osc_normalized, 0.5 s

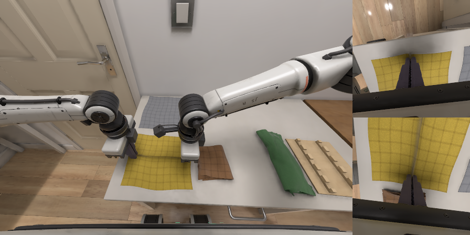R 338 -38 814, 1 0 -100, 100 -3 1, 2. L 350 170 814, 1 0 -100, 100 -3 1, 2. Base. Head 0 48. Camera 148 0 1260, 67 0 -74, 0 -100 0

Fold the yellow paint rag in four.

[-0.014, 0.004, 0.180, 0.001, 0.014, 0.000, 1.00, -0.017, 0.006, 0.180, -0.001, 0.004, 0.000, 1.00, 0.000, 0.000, 0.000, 0.000, 0.000]
